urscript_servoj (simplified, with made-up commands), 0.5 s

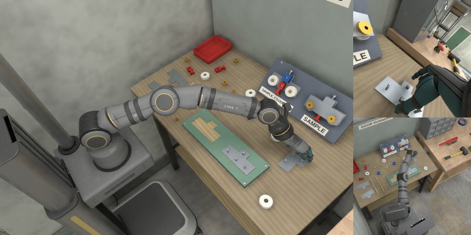R joints 21 71 -41 43 19 41 54, 570 -428 37, 21 1 -98, 6 -100 0, 47, tips 13 -2 105, 13 79 106, 5 36 62. Torso joints 542. Base. Camera 70 -662 891, 25 59 -77, 80 -57 -17
servoj([0.3620, 1.2475, -0.7169, 0.7485, 0.3246, 0.7140, 0.9437])
rq_move(107)
set_thumb([0.013, -0.002, 0.105])
set_index([0.013, 0.079, 0.106])
set_middle([0.005, 0.036, 0.062])
set_torso([0.542])
set_base([0.000, 0.000, 0.0000])

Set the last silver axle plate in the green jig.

servoj([0.3593, 1.2559, -0.7141, 0.7634, 0.3259, 0.6921, 0.9448])
rq_move(122)
set_thumb([0.013, 0.001, 0.105])
set_index([0.013, 0.075, 0.106])
set_base([0.000, 0.000, -0.0003])
